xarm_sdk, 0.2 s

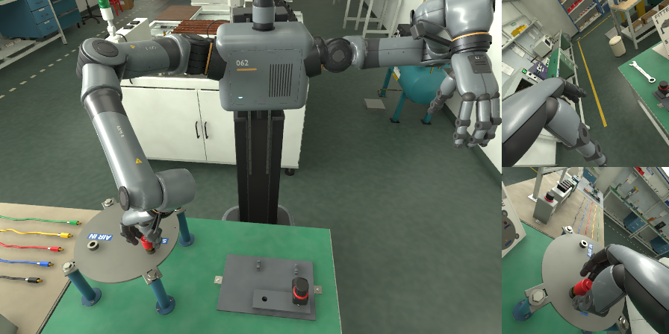R 551 -321 202, 0 0 -100, -37 -93 0, 37, tips 17 20 123, 26 74 124, 6 74 124, -13 40 66. L 499 340 471, 0 0 -100, -100 0 0, 96, tips 17 13 122, 29 -106 123, 6 -107 125, -18 -107 121. Base. Camera 989 -85 802, -76 3 -65, 5 100 -1
right.set_servo_cartesian([551.3, -321.0, 202.5, -179.9, -0.1, -21.5])
right.set_gripper_position(331)
right.move_thumb(17.2, 19.9, 123.4)
right.move_index(26.0, 73.5, 124.5)
right.move_middle(5.6, 74.0, 123.9)
right.move_ring(-13.1, 40.0, 66.3)
left.set_servo_cartesian([498.5, 340.4, 470.9, 179.9, 0.0, -90.0])
left.set_gripper_position(850)
left.move_thumb(16.9, 12.6, 122.0)
left.move_index(29.1, -106.0, 123.5)
left.move_middle(5.6, -106.9, 124.6)
left.move_ring(-18.0, -107.0, 121.0)
base.move(0.0, 0.0, 0.0)

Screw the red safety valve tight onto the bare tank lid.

right.set_servo_cartesian([551.4, -320.0, 202.6, -179.9, -0.1, 3.7])
right.move_thumb(17.3, 19.9, 123.4)
right.move_index(26.2, 73.2, 124.4)
right.move_middle(5.6, 74.4, 123.9)
right.move_ring(-13.2, 40.0, 66.4)
left.set_servo_cartesian([498.5, 340.2, 471.1, 180.0, 0.0, -90.0])
